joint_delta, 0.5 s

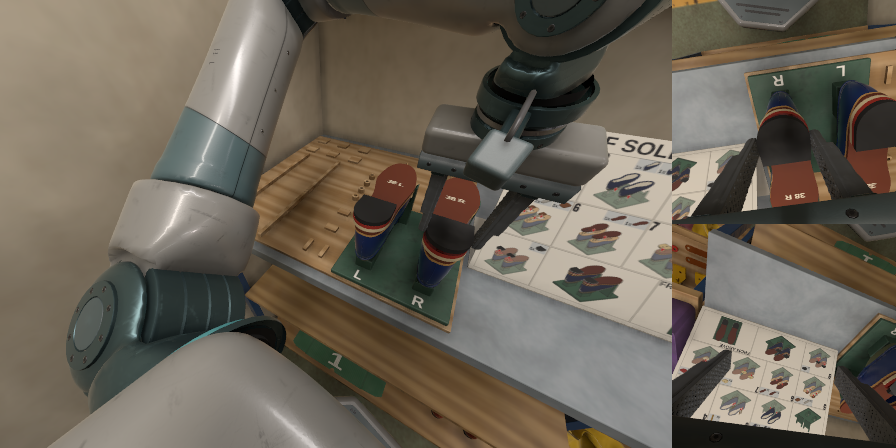R joints 119 59 -61 136 -67 95 -122, 413 -220 258, 48 26 -84, -47 88 0, 128. L joints 127 27 -84 131 116 -92 118, 397 90 180, 25 7 -97, -24 97 0, 64. Torso joints 532. Base. Camera 114 55 412, 53 49 -69, 68 -73 0

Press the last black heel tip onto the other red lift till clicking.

L495500496506493504504490 B500500500
